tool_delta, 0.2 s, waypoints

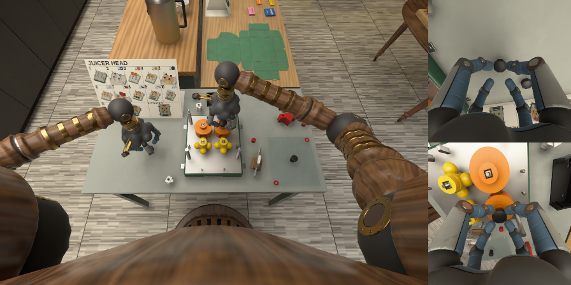R 42 742 466, 0 100 0, 85 0 53, 38, tips 0 -29 178, 28 1 178, 2 29 179, -30 1 178. L -317 823 386, 0 100 0, -84 0 -55, 46, tips 0 33 179, 32 0 179, 0 -33 179, -32 0 179. Base. Head 0 64. Camera 886, 0 90 44, 100 0 0

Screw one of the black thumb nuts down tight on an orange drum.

R500500483500500500504t500498501i502500500m500502500r498500501 L500501500499500501501t500500500i500500500m500500500r499500500 B500500500 E498500
